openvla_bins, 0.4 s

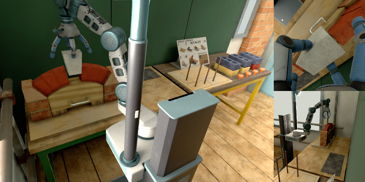R -350 -205 967, -6 84 55, -49 -50 71, 49, tips 0 -34 156, 97 0 155, 0 34 157, -98 0 155. Base. Camera 783, 7 -83 -55

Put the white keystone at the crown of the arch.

110 124 160 128 128 128 54 128 128 128 128 128 128 128 128 128 128 128 128 128 128 128
